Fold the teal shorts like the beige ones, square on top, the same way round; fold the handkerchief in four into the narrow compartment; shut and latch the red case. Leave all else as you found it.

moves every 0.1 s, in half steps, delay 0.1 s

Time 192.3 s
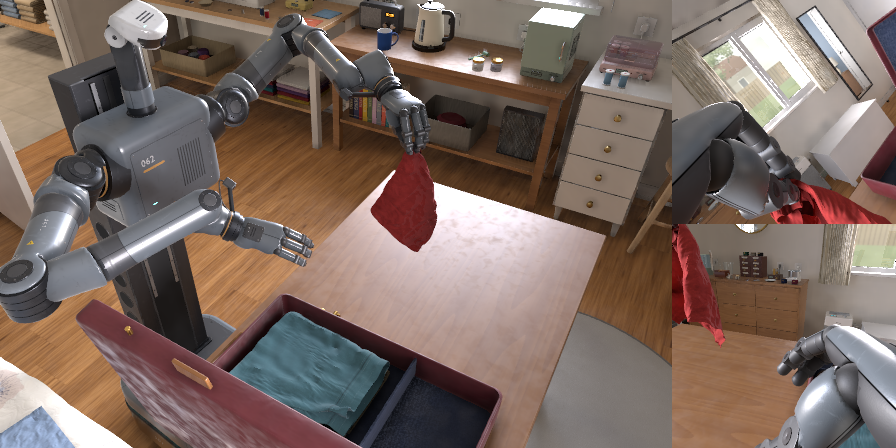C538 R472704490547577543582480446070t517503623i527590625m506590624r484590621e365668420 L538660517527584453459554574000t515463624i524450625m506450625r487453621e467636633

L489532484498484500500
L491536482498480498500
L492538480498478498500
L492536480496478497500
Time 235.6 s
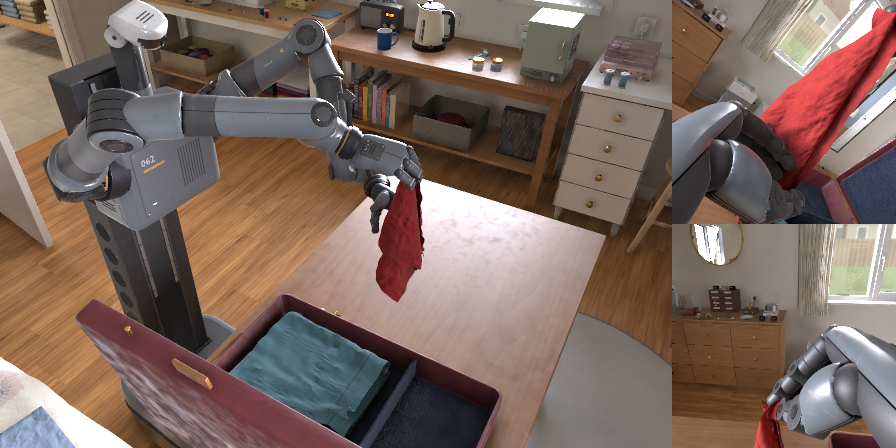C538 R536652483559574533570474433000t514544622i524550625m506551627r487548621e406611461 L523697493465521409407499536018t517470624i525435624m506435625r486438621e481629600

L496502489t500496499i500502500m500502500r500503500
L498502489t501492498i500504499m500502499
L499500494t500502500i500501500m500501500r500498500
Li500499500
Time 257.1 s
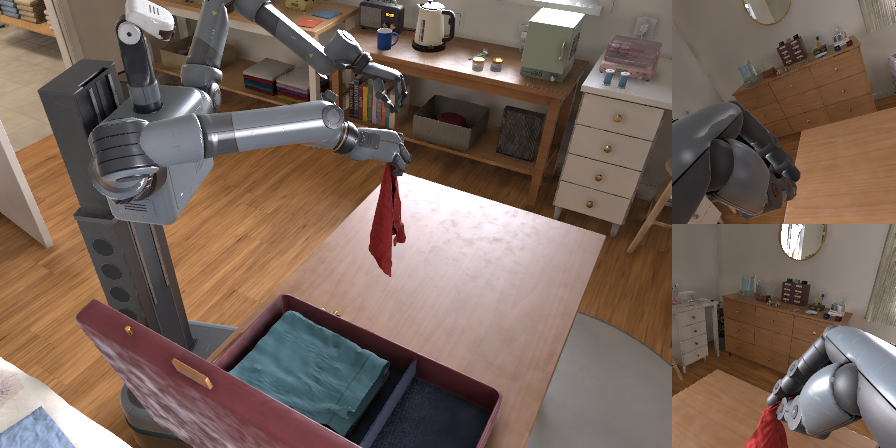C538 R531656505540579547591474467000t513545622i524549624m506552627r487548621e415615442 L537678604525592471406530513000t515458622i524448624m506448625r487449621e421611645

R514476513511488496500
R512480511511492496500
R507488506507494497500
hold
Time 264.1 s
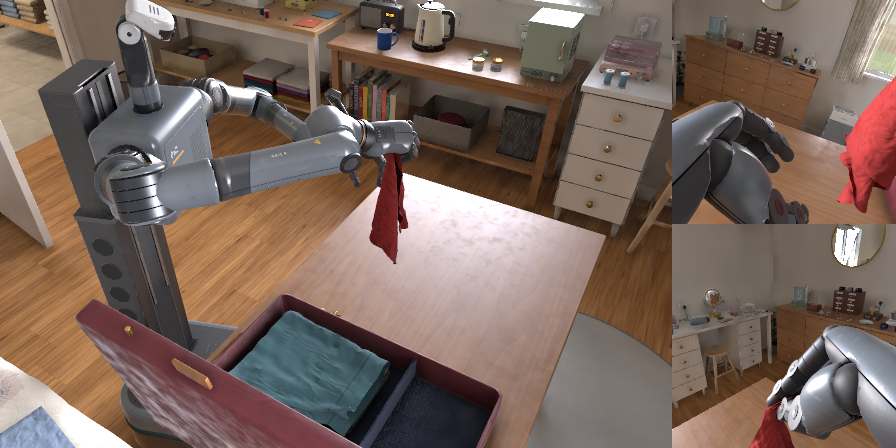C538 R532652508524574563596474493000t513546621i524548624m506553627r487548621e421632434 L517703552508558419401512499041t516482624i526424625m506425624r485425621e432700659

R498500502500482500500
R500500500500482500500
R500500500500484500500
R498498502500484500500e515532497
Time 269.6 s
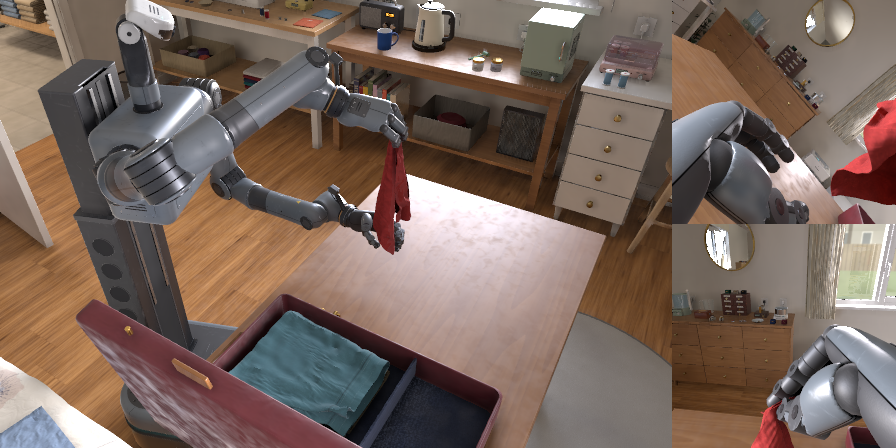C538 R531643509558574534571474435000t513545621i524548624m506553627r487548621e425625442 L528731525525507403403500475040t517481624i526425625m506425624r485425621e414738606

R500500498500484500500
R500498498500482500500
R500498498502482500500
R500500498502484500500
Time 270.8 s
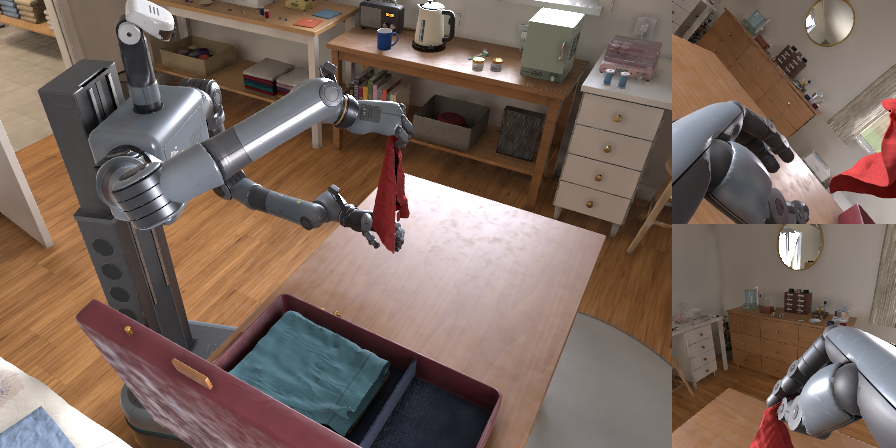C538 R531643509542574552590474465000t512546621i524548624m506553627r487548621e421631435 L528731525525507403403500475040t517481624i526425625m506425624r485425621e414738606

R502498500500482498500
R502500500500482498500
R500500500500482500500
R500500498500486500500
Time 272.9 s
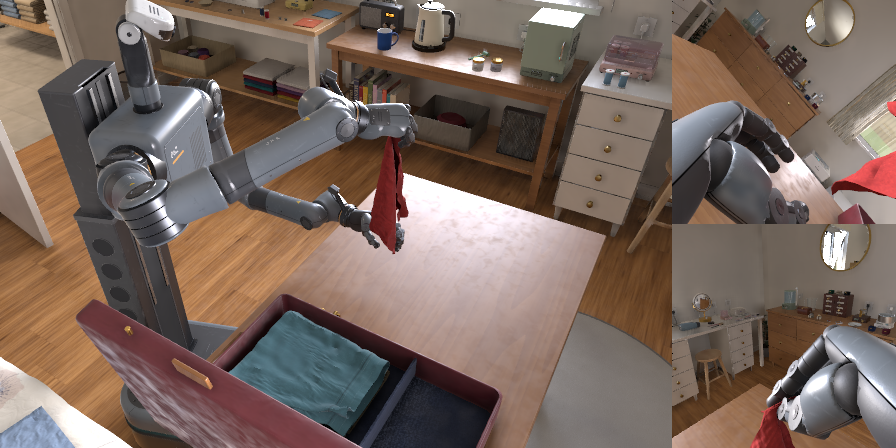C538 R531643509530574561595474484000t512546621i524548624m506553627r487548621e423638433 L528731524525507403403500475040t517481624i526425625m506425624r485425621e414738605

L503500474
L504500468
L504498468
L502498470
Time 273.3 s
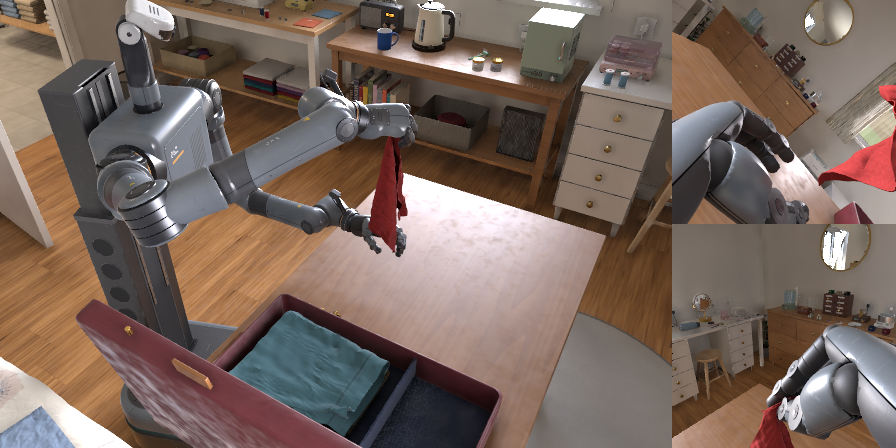C538 R531643508530574561595474484000t512546621i524548624m506553627r487548621e423638433 L529731518525507403403500475040t517481624i526425625m506425624r485425621e415738599

L503496476
L502496480
L502490482
L501482484
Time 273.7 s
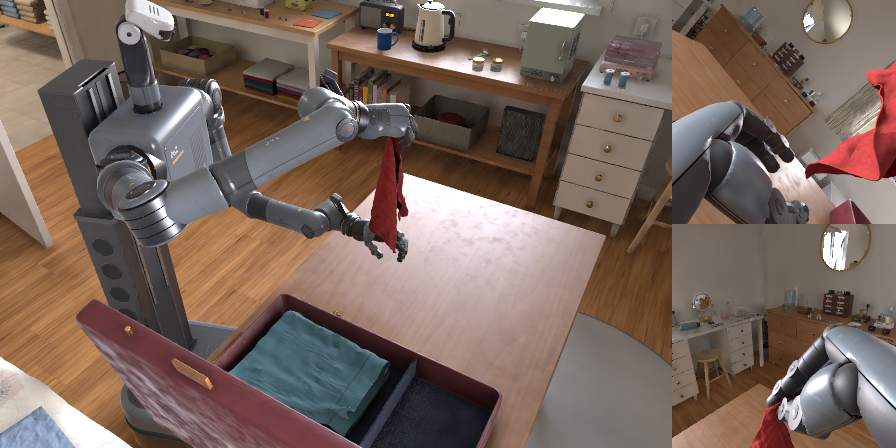C538 R531643509530574561595474484000t512546621i524548624m506553627r487548621e423638433 L530730513525507403403500475040t517481624i526425625m506425624r485425621e415738594

L502472488e509496496
L502466490e514496503
L502470492e512498502
L501478496
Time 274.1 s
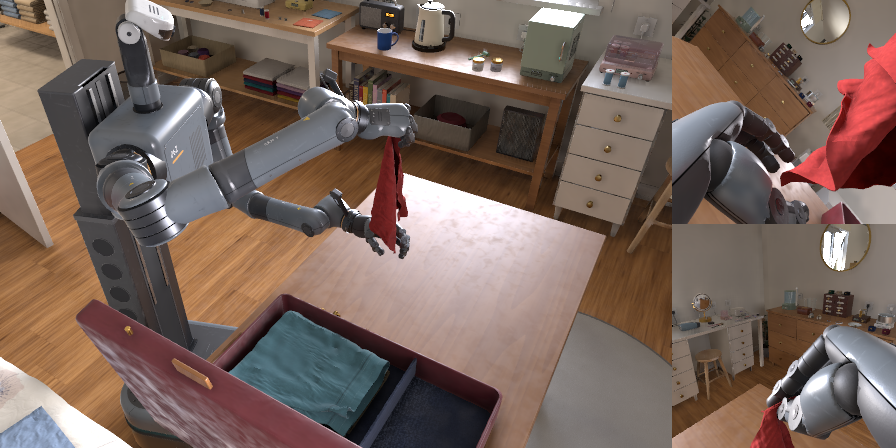C538 R531643509530574561595474484000t512546621i524548624m506553627r487548621e423638433 L530724511525507403403500475040t517481624i526425625m506425624r485425621e417737593

L500488500
hold
L500500500
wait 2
Lt500497500i500504500m500503500r500503500
Lt500495500i499506500m500504500r500504500
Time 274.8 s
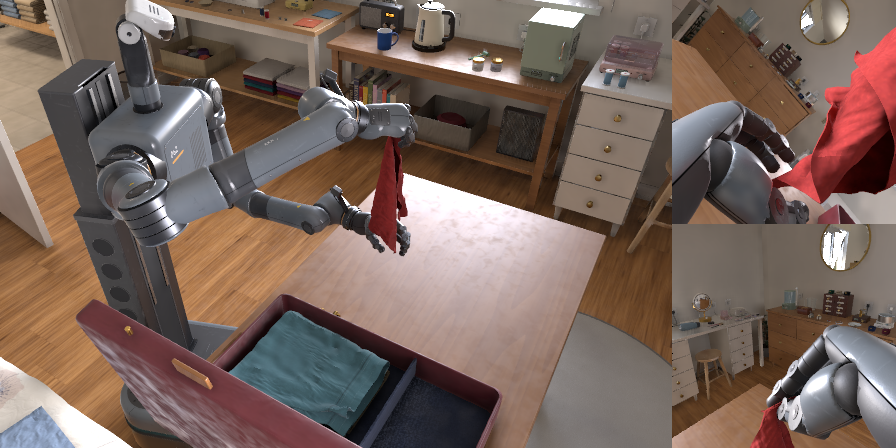C538 R531643508530574561595474484000t512546621i524548624m506553627r487548621e423638433 L530722511525507403403500475039t517481624i526426625m506425624r485425621e418737593

Lt500495500i499506500m500504500r500504500
Lt500496500i499506500m500504500r500504500
Lt500496500i499506500m500504500r500504500
Lt500496500i499506500m500504500r500504500
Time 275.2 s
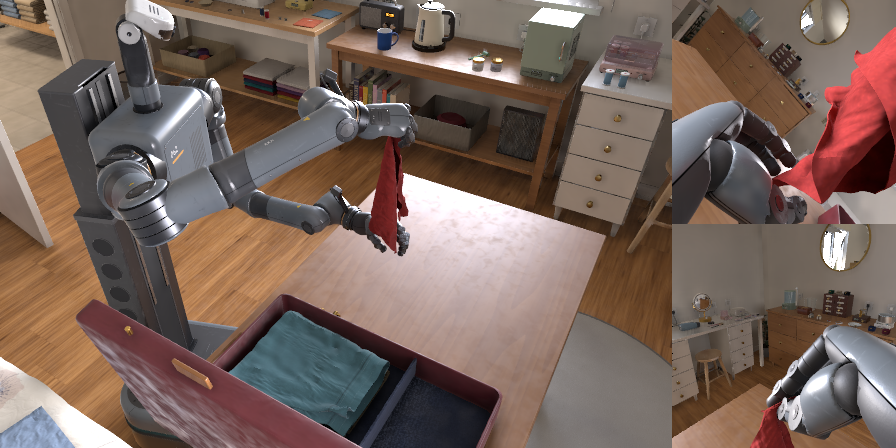C538 R531643509530574561595474484000t512546621i524548624m506553627r487548621e423638433 L530722511525507403403500475027t517476624i525433625m506431624r485430621e418737593

Lt500496500i499506499m500504500r500504500
Lt500496500i499506499m500504500r500504500
Lt500496500i499506500m500504500r500504500
Lt500495500m500504500r500504500
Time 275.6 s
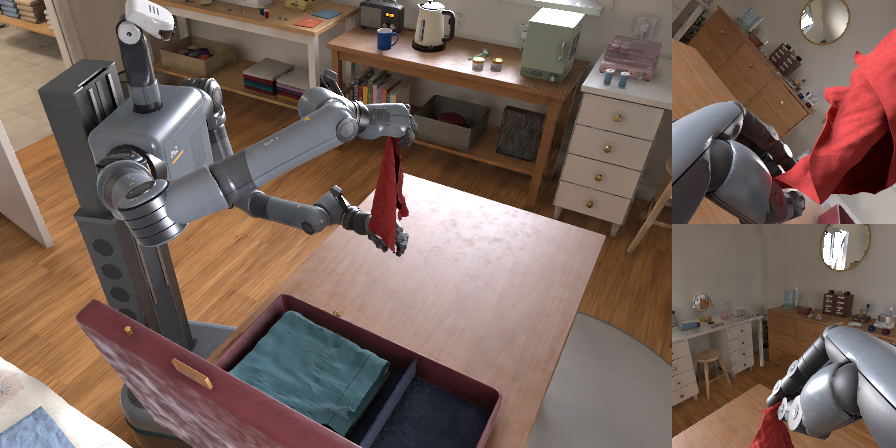C538 R531643509530574561595474484000t512546621i524548624m506553627r487548621e423638433 L530722511525507403403500475016t517471624i525441624m506436624r486435621e418737593

Lt500495500i500505500m500504500r500504500
Lt500495500i499506500m500504500r500504500
Lt500495500m500504500r500504500
Lt500495500m500505500r500504500
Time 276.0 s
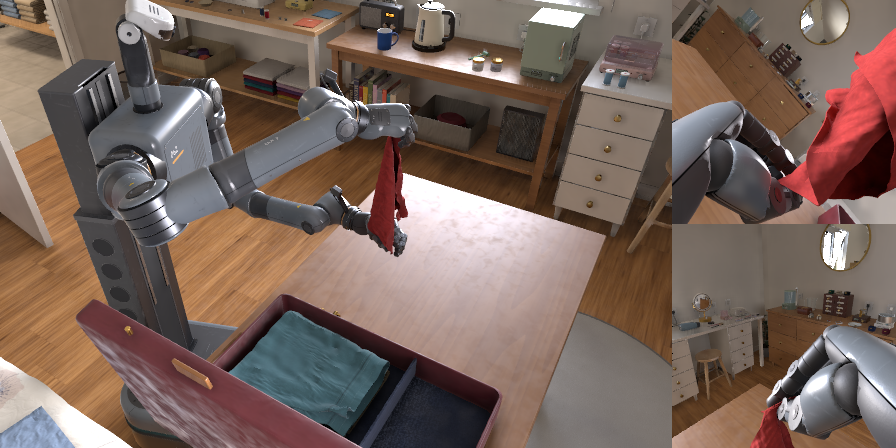C538 R531643509530574561595474484000t512546621i524548624m506553627r487548621e423638433 L530722511525507403403500475005t517465624i524447625m506441624r486440621e418737593

Lt500495500i500504499m500505500r500504500
Lt500495500i500504499m500505500r500504500
Lt500494500m500505500r500504500
Lm500506500r500504500
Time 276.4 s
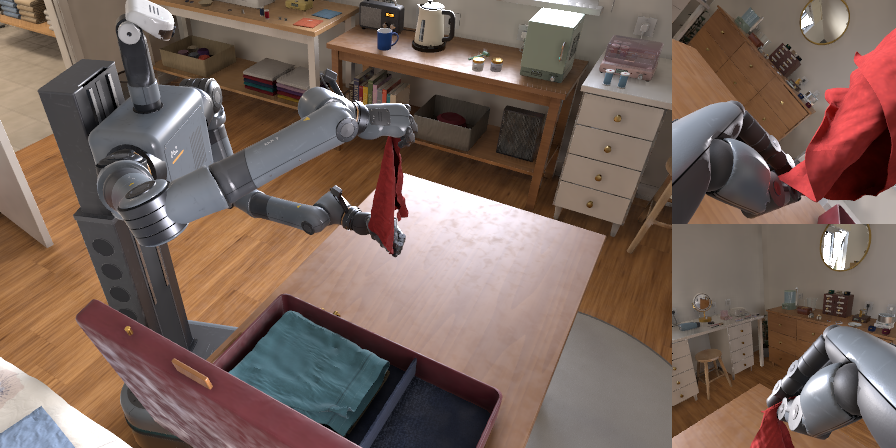C538 R531643509530574561595474484000t512546621i524548624m506553627r487548621e423638433 L530722511525507403403500475000t517463625i524449625m506446625r487445621e418737593

Lt500497499i500502500m500506500r500505500
Lt501491498i500505499m500501499r500505500
Lt501485496i499508497m500502498
Lt502480494i499510496m500503497
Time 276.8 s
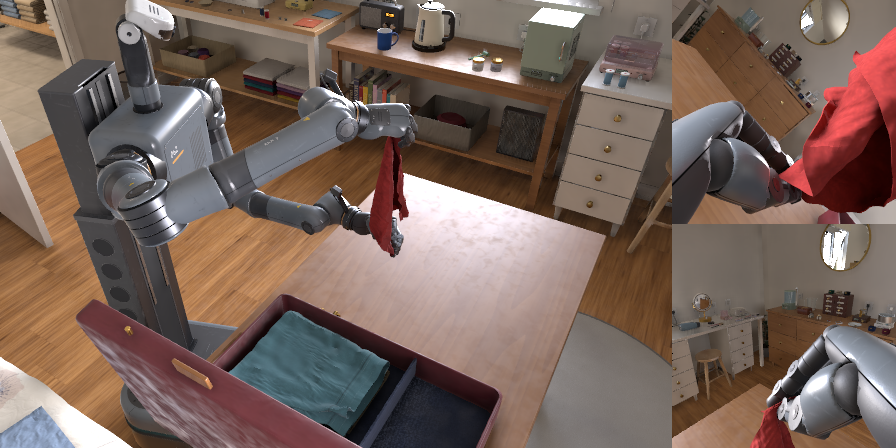C538 R531643509530574561595474484000t512546621i524548624m506553627r487548621e423638433 L530722511525507403403500475000t517462625i524448625m506449625r487451621e418737593

Li499511496
Lt502482494m500504498
hold
Li499511496
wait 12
R497502495498500500500 L500498508504500499500
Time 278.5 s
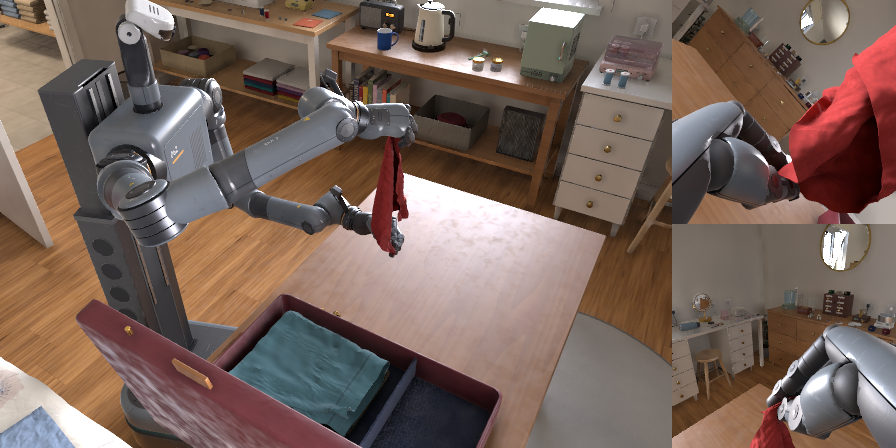C538 R531643509530574561595474484000t512546621i524548624m506553627r487548621e423638433 L530722511525507403403500475000t516460625i524448625m506449625r487452621e418737593

R494504489496500499500 L503498517508502500500
R493508482494502499500 L503496525515504499500
R490510478494502499500 L504496531519504498500
R488512477494502499500 L503496535519504498500
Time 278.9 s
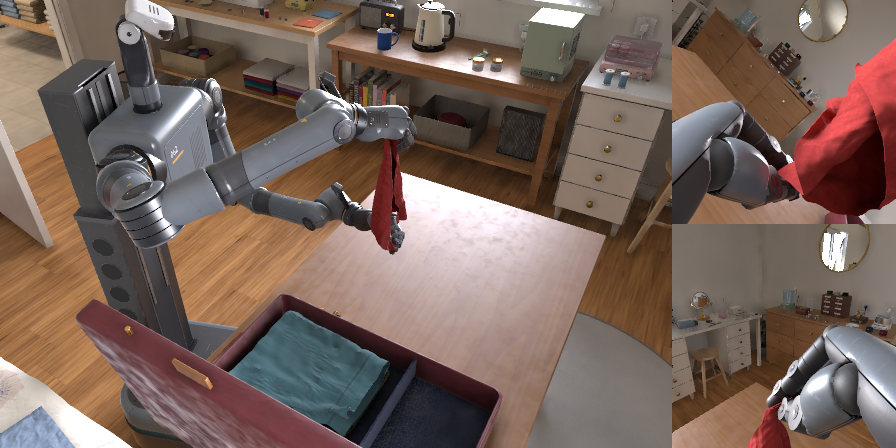C538 R530644505531575558595473484000t512546621i524548624m506553627r487548621e420638431 L531722515524515404403503477000t516460625i524448625m506449625r487452621e421737601

R490512478494502499500 L503496533519506498500
R490514478494502499500e479494492 L504494531521506498500
R490516478492502498500 L503494533521504498500
R490516480492502498500 L502496531521504498500
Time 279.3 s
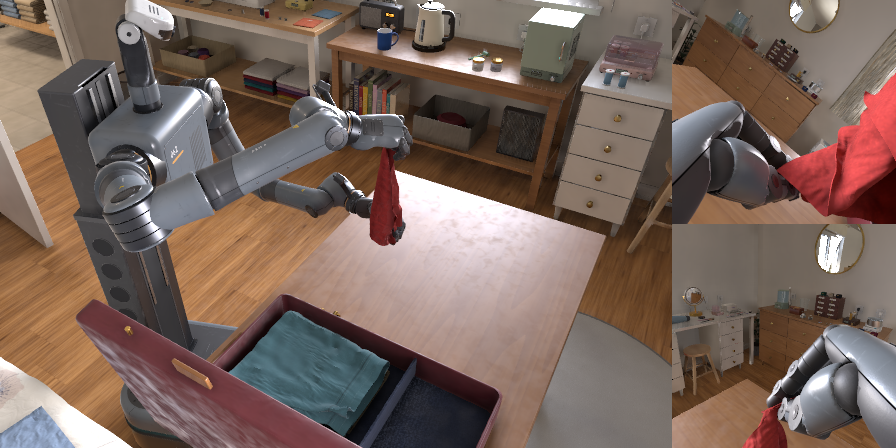C538 R528647500533577554594471484000t512546621i524548624m506553627r487548621e416637429 L531722522521529407402508481000t516460625i524448625m506449625r487452621e427734614

R490518480494502499500 L502494529521506498500e529474557
R492518480494502499500 L504494529521506498500e529472557
R492520480494502499500 L504496531521504498500e527472550
R491520482494502499500 L502494529519504498500
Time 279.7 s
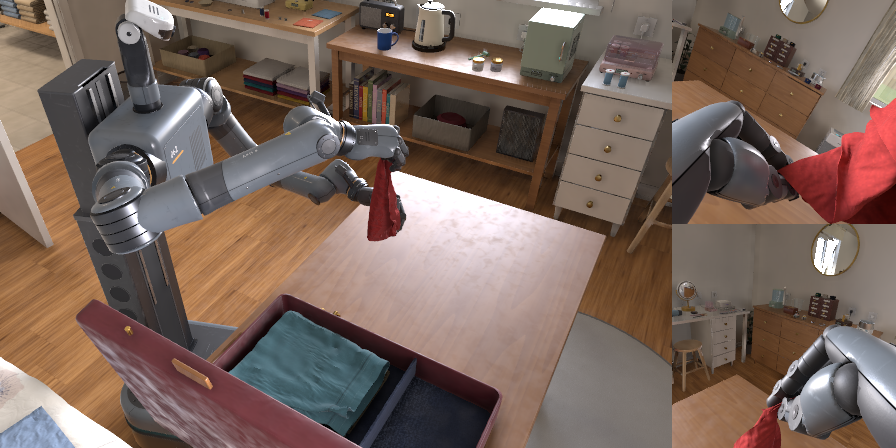C538 R526651496534580550594470484000t512546621i524548624m506553627r487548621e412638428 L532722529518543411402512486000t516460625i524448625m506449625r487452621e433729625

R491520482494502499500 L501494527519506498500
R491522484494502499500 L501494527521504496500
R491522484492502498500 L501492527521502496500
R491524484492502498500 L501490525519502496500
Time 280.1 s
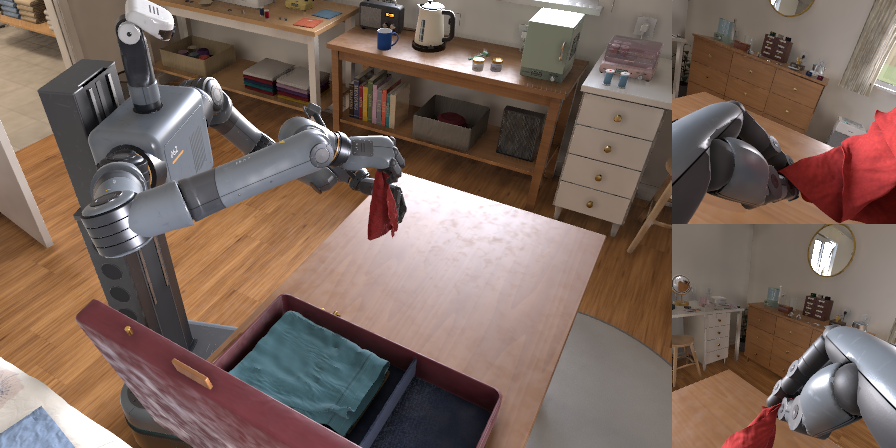C538 R524656492536581546593468484000t512546621i524548624m506553627r487548621e409639426 L532721535517555418402517491000t515460625i524449625m506449624r487452621e437723633

R491526482494504499500 L501486525520502494500
R491528484494504499500 L501484527522502494500
R491530484494502499500 L501482527522502494500
R491532484492502498500 L501480525520502494500
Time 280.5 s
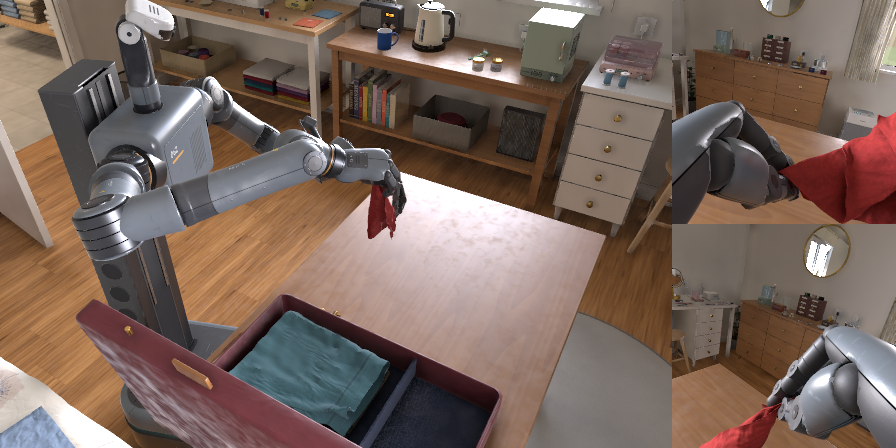C538 R522662488538583541592466483000t512546621i524548624m506553627r487548621e405639425 L533718541519567428403522495000t515460625i524449625m506449624r487452621e440717639

R493530484492504498500 L502480523520502494500
R492532488494502499500 L500478522519502496500
R494534489494502499500 L498478520519502496500
R494534491494504499500 L498478518520502494500e516464522
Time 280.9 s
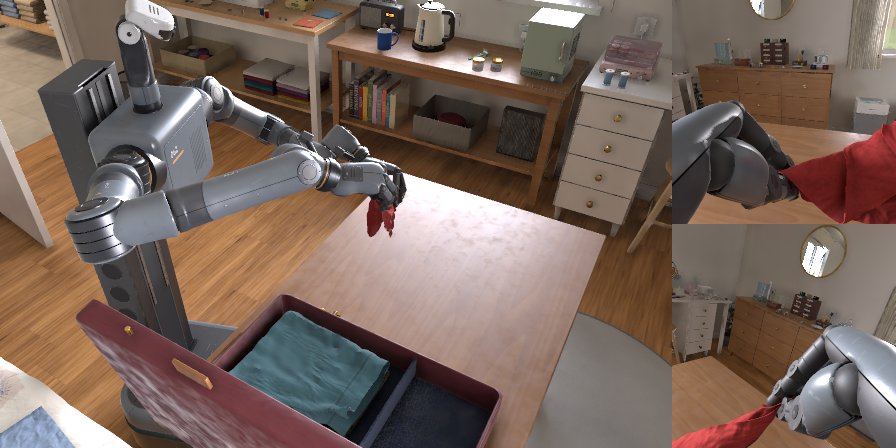C538 R520669485540584536592464483000t512546621i524548624m506553627r487548621e403640424 L533714546521576438404527500000t515460625i524449625m506449624r487452621e443711643

R495534493492504498500 L499480516522502494500
R495534495492502498500 L499478516520502494500
R497534495494502499500 L497480514520500494500
R496534497494504499500 L496478511520500492500
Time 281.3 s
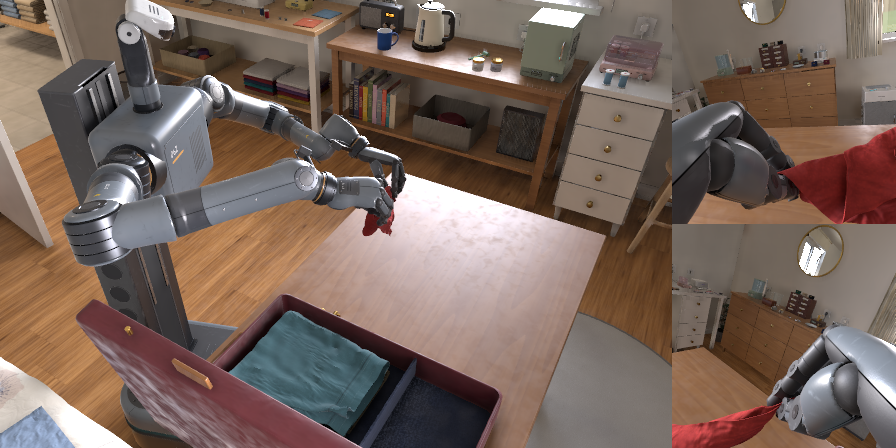C538 R519677483542586531591462483000t512546621i524548624m506553627r487548621e402641424 L533710551524583450405531506000t515460625i524449625m506449624r487452621e447704647

R496536499492504498500 L496478509520500492500
R494536499492504498500 L498478512518500491500
R494538499492504498500 L498478512518500491500
R494538499492504498500 L496476509520498492500
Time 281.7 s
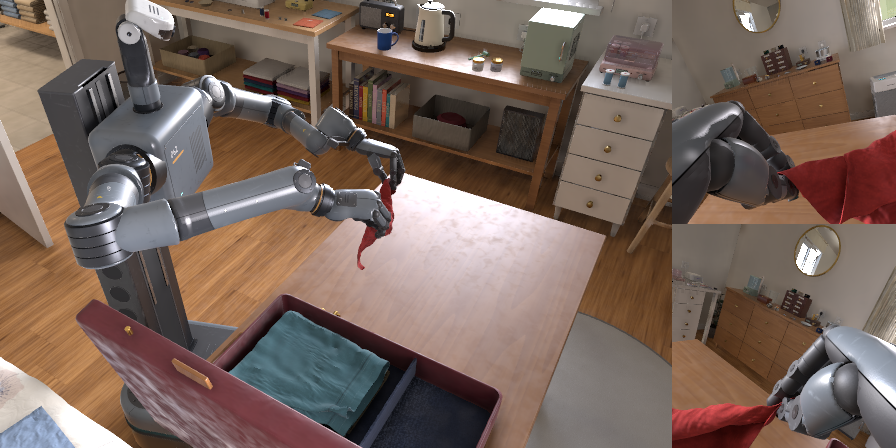C538 R519685482543586525590460483000t512546621i524548624m506553627r487548621e403642423 L532706553530588462407536510000t515460625i524449625m506449624r487452621e449700648

R496538501494504499500 L496474507520498492500
R496540501494504499500 L495476505518500491500
R493538503492504498500 L495476505518500491500
R495530503 L497480504516500493500
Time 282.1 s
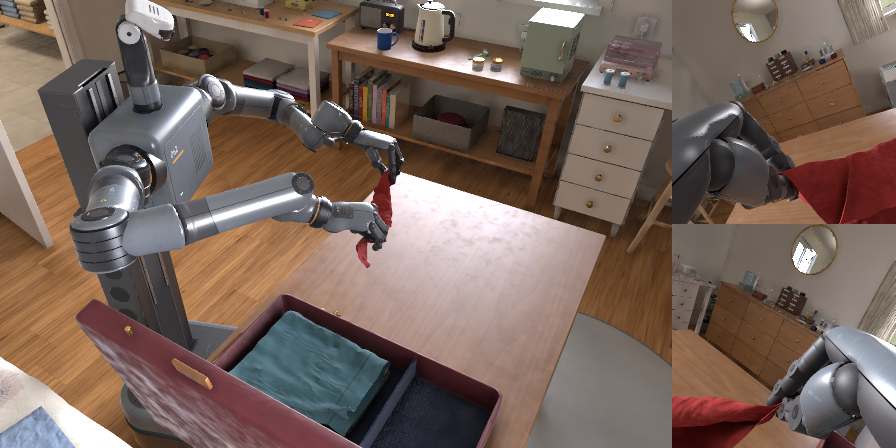C538 R518694482545587520589458482000t512546621i524548624m506553627r487548621e405645423 L532701555536590475410540515000t515460625i524449625m506449624r487452621e452696648

R497522504496502499500e508500502 L498486502511500494500
R498512502 L498492502
hold
hold
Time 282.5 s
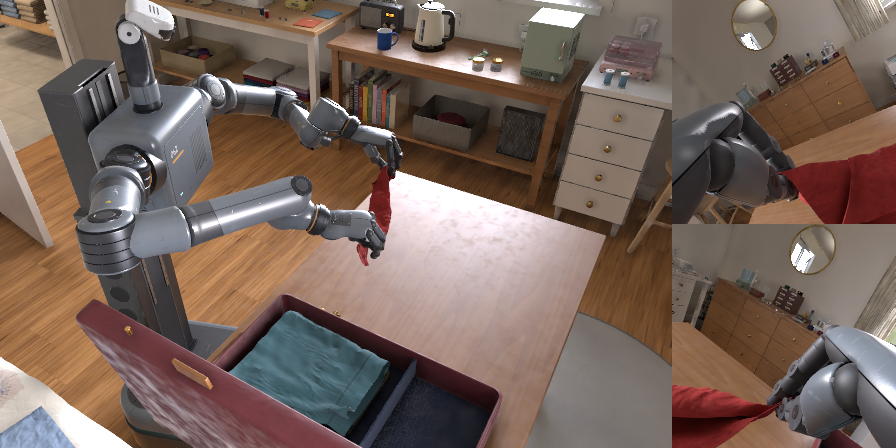C538 R517698483546587518589457482000t512546621i524548624m506553628r487548621e406645423 L531698556540590481411543518000t515460625i524449625m506449624r487452621e453694648

R500500500
hold
hold
hold
L500500500
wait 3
R500500500 L498500500500498500500
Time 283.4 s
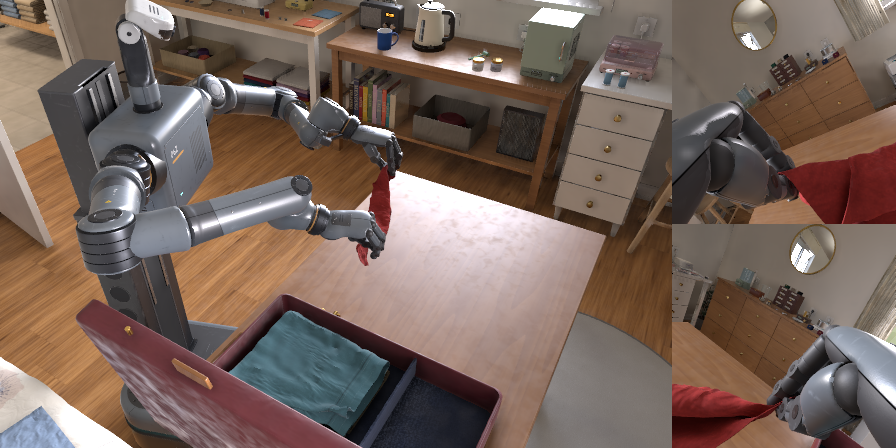C538 R517698483546587518589457482000t512546621i524548624m506553628r487548621e406645423 L531698556539590481411543518000t515460625i524449625m506449624r487452621e453694648

R506502499500498502500 L492500500501496504500
R515504497499498504500 L482504500503494507500
R525508497499498504500 L472506498504492509500
R529510498499498506500 L464508499504488513500
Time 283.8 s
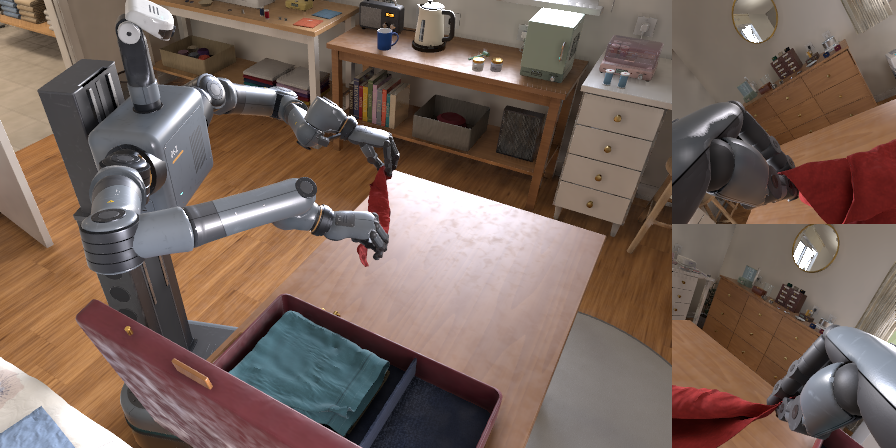C538 R520699482543588518590459483000t512546621i524548624m506553628r487548621e408645424 L528699556536592484409538515000t515460625i524449625m506449624r487452621e454695647

R529510498499496506500 L462508498505486515500
R527510499499496506500 L460510496505486515500e517498485
R525510499499496506500 L460512494505486515500
R522508500499496504500 L461510492505486515500
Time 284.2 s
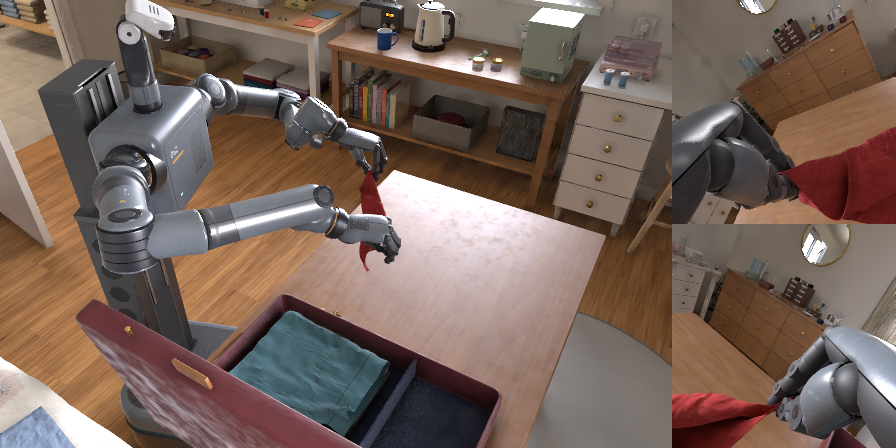C538 R526701482538591518592464486000t512546621i524548624m506553628r487548621e414647426 L519701556527596491404528506000t515460625i524449625m506449624r487452621e457695644

R518510502499496504500 L463510492505488515500
R516512501499496506500 L463510491503488515500
R514510503499496506500 L461512490503488517500
R512510502499496506500 L462510488503490517500
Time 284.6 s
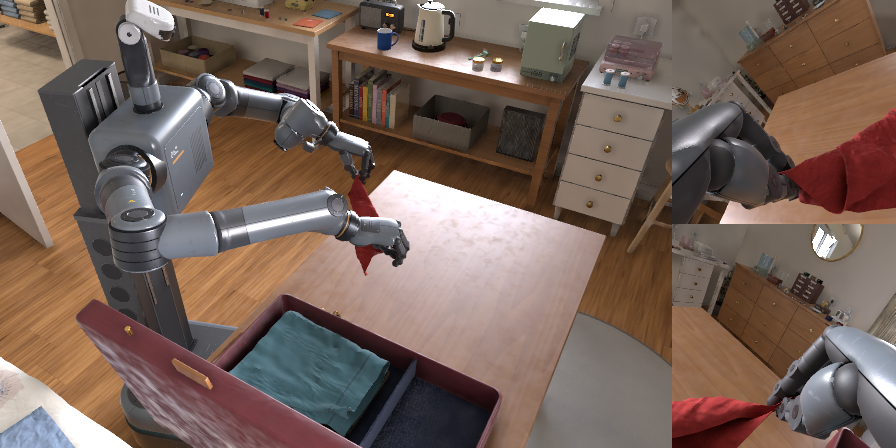C538 R530704482534592519594467489000t512546621i524548624m506553628r487548621e418647427 L510704554516599496401516497000t515460625i524449625m506449624r487452621e460697638

R511512504499496506500 L462510486503490517500
R509512504499496506500 L462512486503490517500
R507512504499496506500 L462512484503490517500e516502473
R508512502501496506500 L465512483503490517500e523472486
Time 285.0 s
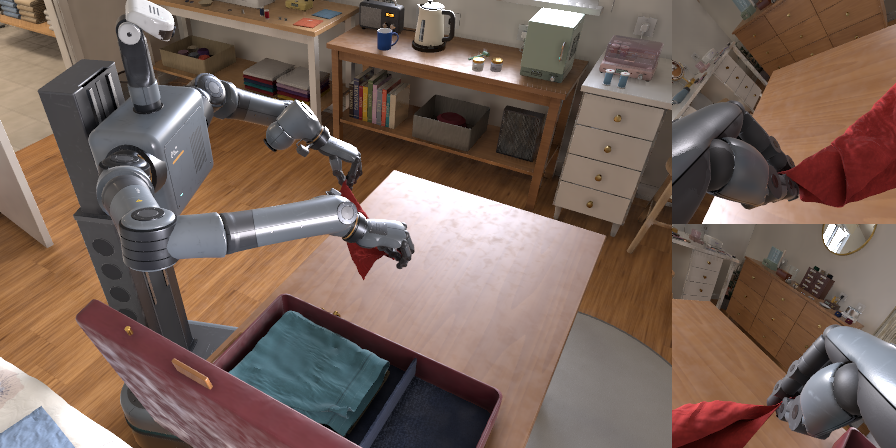C538 R532706483530594519596471493000t512546621i524548624m506553628r487548621e421648429 L501707552504600498401504490000t515460625i524449625m506449624r487452621e463699631

R505510503501496504500 L472508486501492515500e525454499
R502508502500496502500 L479506492500494510500e518462504
L489504496e509478504
hold
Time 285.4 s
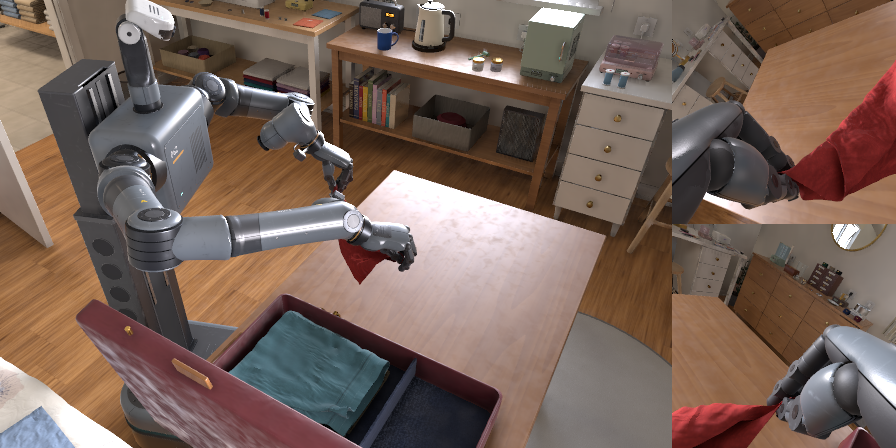C538 R532708484527594520596474495000t512546621i524548624m506553628r487548621e422649429 L496708549497600499401497485000t515460625i524449625m506449624r487452621e467691632

hold
hold
hold
hold
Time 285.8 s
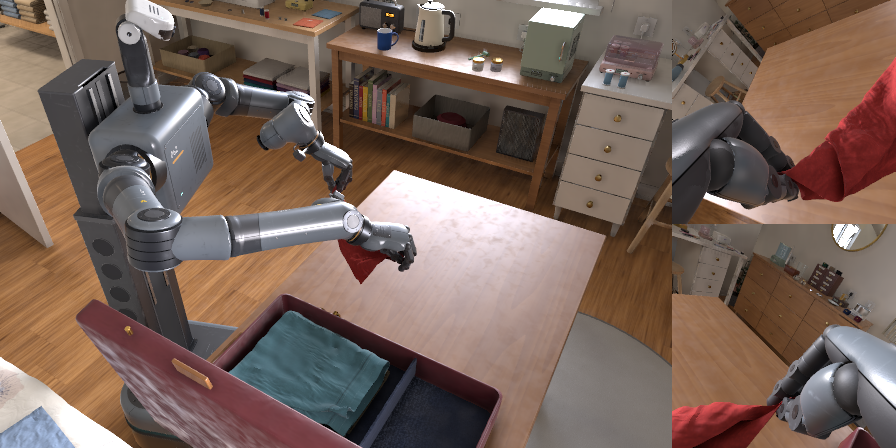C538 R532708484527594520596473495000t512546621i524548624m506553628r487548621e422649429 L496708549497600499401497485000t515460625i524450625m506449624r487452621e467691632

Li499510496
hold
hold
hold
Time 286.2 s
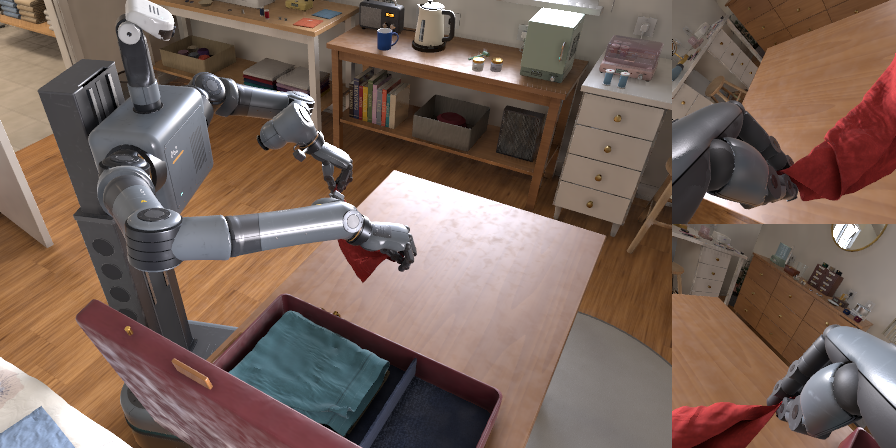C538 R532708484527594520596473495000t512546621i524548624m506553628r487548621e422649429 L496708549497600499401497485000t514459625i524450625m506449625r487452621e467691632

R500500500500500502500
Lt504483494
hold
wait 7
L498498502500500498500e502490502
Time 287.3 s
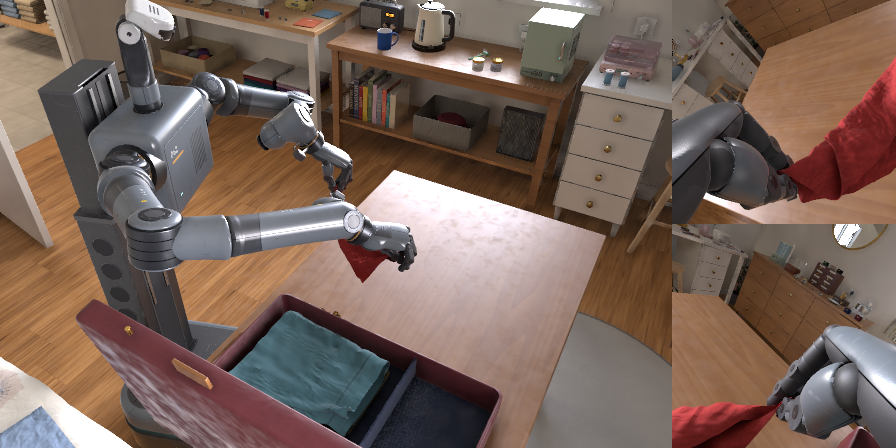C538 R532708484526594519596474495000t512546621i524548624m506553628r487548621e422649429 L496708549497600499401497485000t514459624i524450625m506449625r487452621e467691632

R500500498 L497498504501500496500e503482507
R503500495 L495500503502500492500e502480511
R504500493 L493500505502500490500e502480511
R503500495e502494502 L494498507502500490500
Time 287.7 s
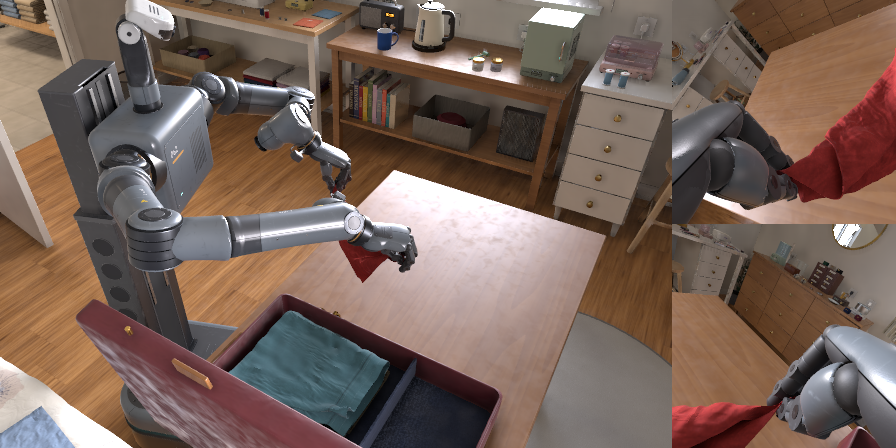C538 R533708483526594520596474495000t512546621i524548624m506553628r487548621e422649429 L496708550502600500401502485000t514459624i524450625m506449625r487452621e467687634

R504500493 L494500507502500490500
R503498495 L495500505502500492500
L497500504501500494500
R500498498
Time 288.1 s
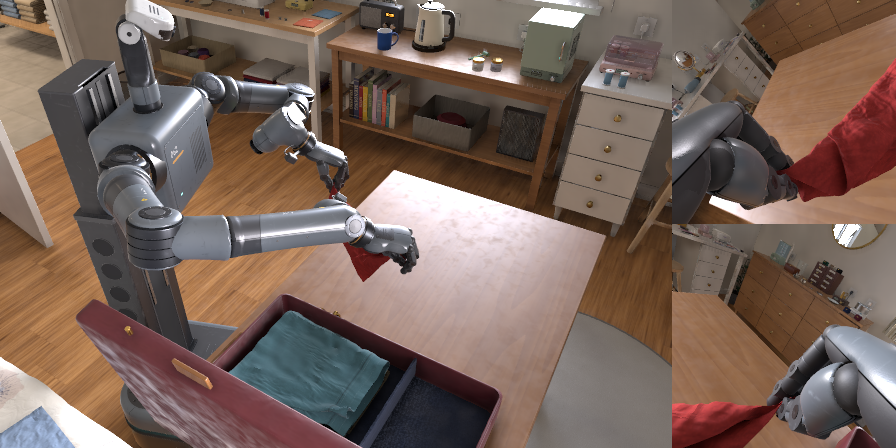C538 R533708482526595519596474495000t512546621i524548624m506553628r487548621e422648429 L495708552508600501401508485000t514459624i524450625m506449625r487452621e467686635

hold
hold
hold
R500500500
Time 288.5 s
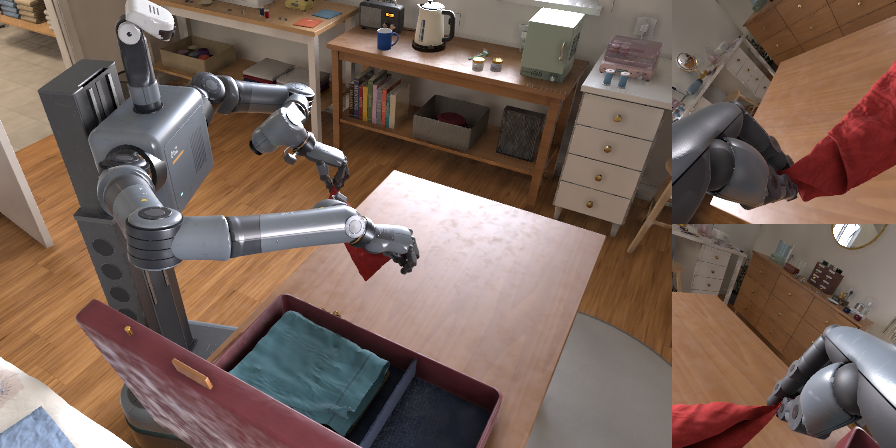C538 R533708481526594519596474495000t512546621i524548624m506553628r487548621e422648429 L495708552508600501401508485000t514459624i524450625m506449625r487452621e467686635

hold
hold
hold
hold
hold
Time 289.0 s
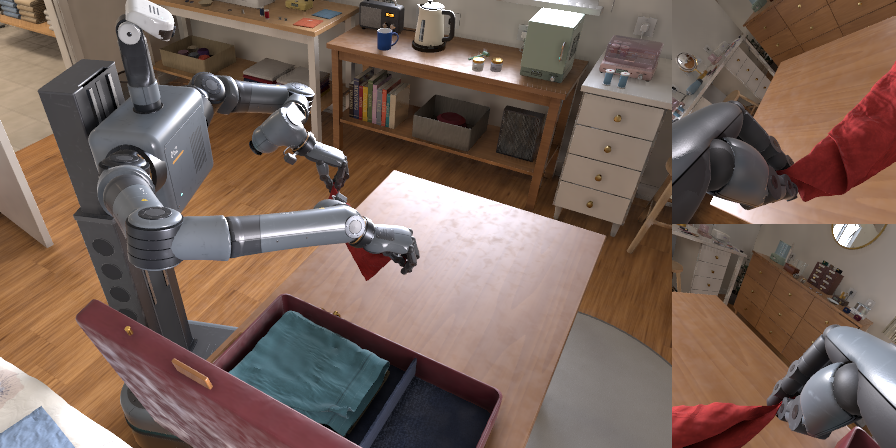C538 R533708481526594519596474495000t512546621i524548624m506553628r487548621e422648429 L495708552508600501401508485000t514459624i524450625m506449625r487452621e467686635

hold
hold
hold
R513500507 L511500506500500498500
R525500515 L526500513
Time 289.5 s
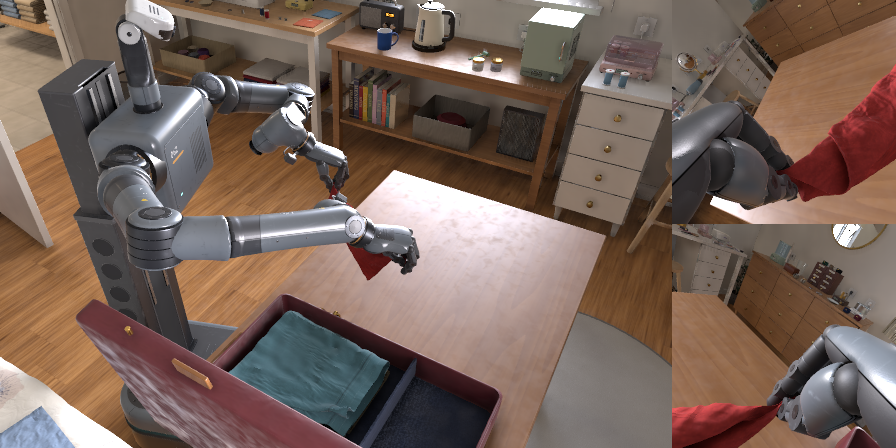C538 R534708482526594519596474495000t512546621i524548624m506553628r487548621e423649430 L496708552509600502402509485000t514459624i524450625m506449625r487452621e467686636

R540500524500498500500 L541502520500500498500
R550502526 L550504526501500496500
R551504529500498500500 L552502527
R548504526500498500500 L550502524501500496500
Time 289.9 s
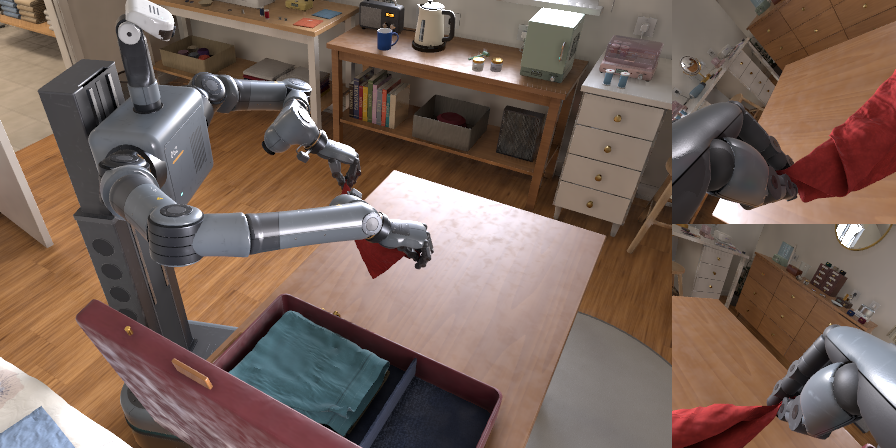C538 R543708486526595520597474496000t512546621i524548624m506553628r487548621e430651434 L505709556511599502402511485000t514459624i524450625m506449625r487452621e465685639

R544502523500496498500 L546504524499500496500
R542504523 L542504523499500496500
R542508525 L542508525501500494500e491486514
R542512525500498500500 L542512525
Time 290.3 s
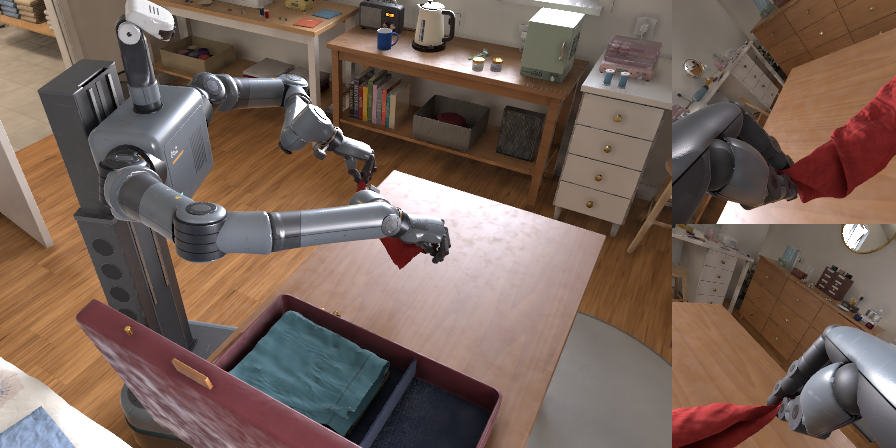C538 R554710492526594520597474498000t512546621i524548624m506553628r487548621e440655442 L516710562514599502402514485000t514459624i524450625m506449625r487452621e462682644

R542516523 L540516524501500496500
R539522520 L536522522501500496500
R529524516500498498500 L527526516501500496500
R516526509 L514528509501500496500
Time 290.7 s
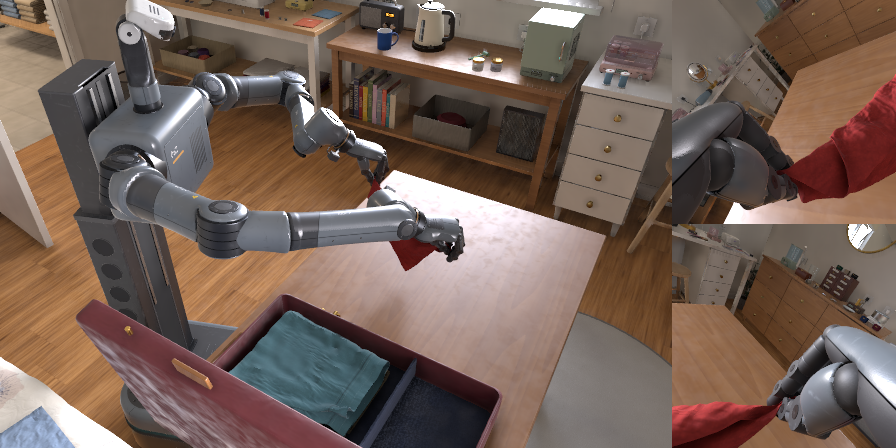C538 R562714497525594521597474499000t512546621i524548624m506553628r487548621e447661450 L524714566516599503402516485000t514459624i524450625m506449624r487452621e460682647

R502530500 L502528502
R493532496 L493530494499500496500
R487534491500502500500 L487534491
R484536491 L484538491500500498500
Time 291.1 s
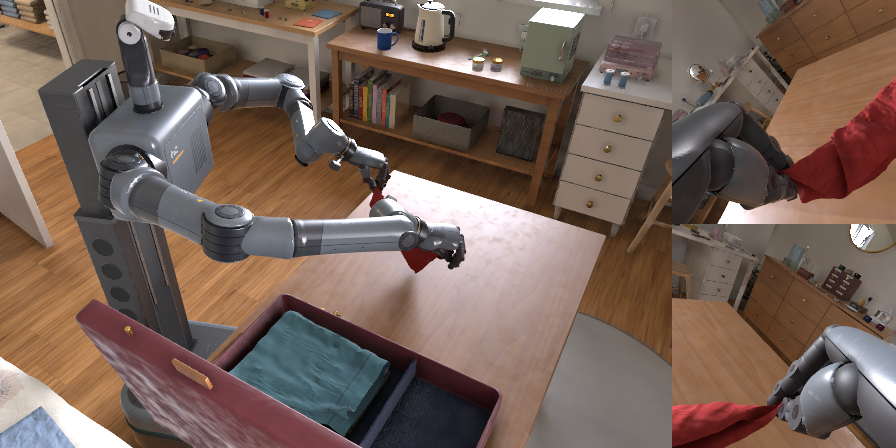C538 R562721496526594521597474499000t512546621i524548624m506553628r487548621e447664450 L523721566518598503403519485000t514459624i524450625m506449624r487452621e459686647

R480536490 L480538490500500498500
R478538487 L476538487500500498500
R478536487500502500500 L476536487500500498500e497516493
R478534487 L478534487500500498500e499512494
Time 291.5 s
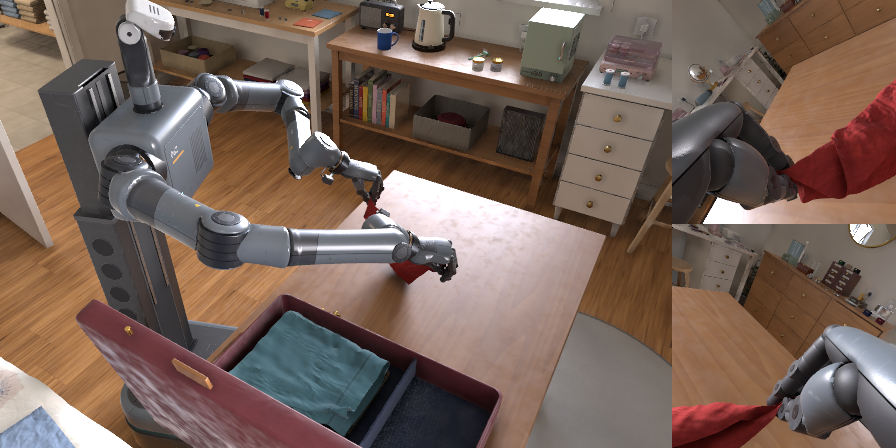C538 R557729494526594521597474498000t512546621i524548624m506553628r487548621e444665447 L519729563520598503403520485000t514459624i524450625m506449624r487452621e458690645

R478532489 L478532487500500498500
R476532487 L476532487500500498500
R476530487500502500500 L476530487
R474530487 L474530487500500498500
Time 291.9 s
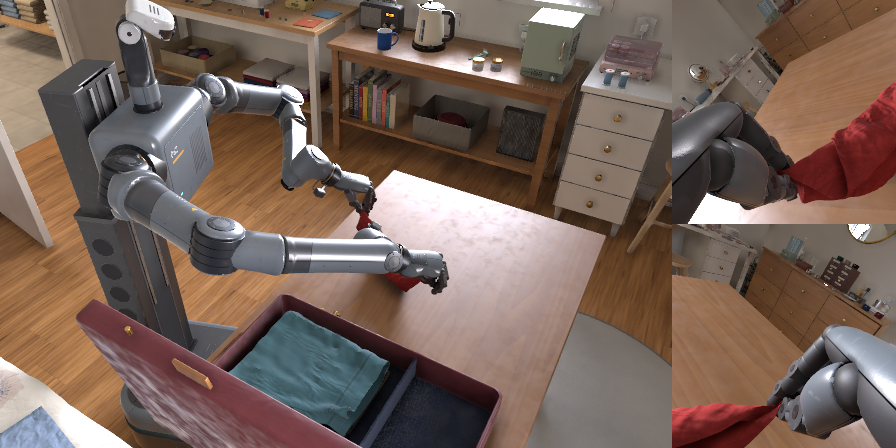C538 R553735492526594521596474498000t512546621i524548624m506553628r487548621e443666445 L515736561521598503403521485000t514459624i524450625m506449624r487452621e457693644

R475528485 L472530486
R473528484 L473528484500500498500
R473526484 L473526484500500498500
R473524484498502502500 L473524484
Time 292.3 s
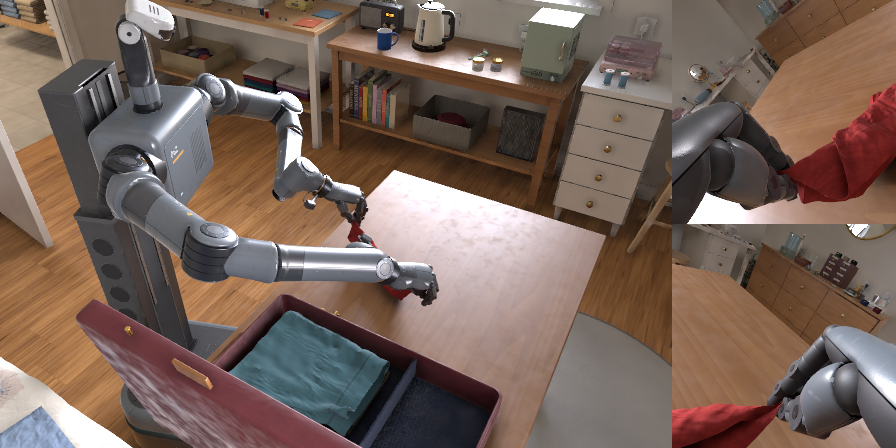C538 R546743488526594521596474497000t512546621i524548624m506553628r487548621e439668441 L508743557523597504404523486000t514459624i524450625m506449624r487452621e456699641

R472522486 L473524484500500498500
R472522486 L473522484
R472522486 L472520486500500498500
R475518485500502500500 L473520484e500514488
